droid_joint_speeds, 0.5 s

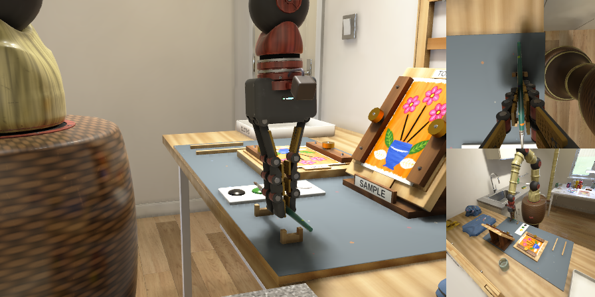R joints 31 1 46 112 -11 20 -93, 360 -214 63, -1 -7 -100, -96 29 -1, 8. Torso joints 257. Base. Camera -35 -666 270, 53 82 -21, 84 -54 -1

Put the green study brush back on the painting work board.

[0.01, 0.09, 0.05, -0.05, 0.00, -0.08, -0.01, 0.79, 0.000, 0.000, 0.000, 0.000]
